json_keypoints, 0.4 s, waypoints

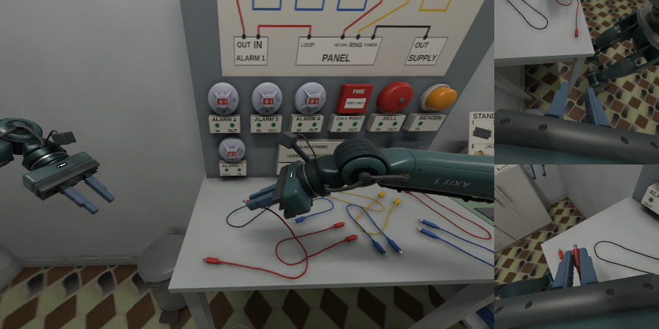R 397 -29 161, 26 74 -62, 94 -34 -1, 12. L 427 331 141, -24 -67 -71, -94 34 0, 28. Base. Head -2 31. Camera 119 -3 426, 85 -3 -52, -3 -100 0
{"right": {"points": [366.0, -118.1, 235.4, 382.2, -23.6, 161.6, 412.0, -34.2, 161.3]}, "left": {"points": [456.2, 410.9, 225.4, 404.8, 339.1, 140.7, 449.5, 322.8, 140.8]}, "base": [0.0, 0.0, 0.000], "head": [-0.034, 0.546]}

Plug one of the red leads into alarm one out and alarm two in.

{"right": {"points": [345.0, -175.7, 358.6, 383.8, -80.0, 296.6, 401.6, -89.5, 296.4]}, "left": {"points": [456.4, 410.7, 225.2, 404.9, 339.2, 140.3, 449.6, 322.8, 140.4]}, "base": [0.1, 0.0, 0.000]}
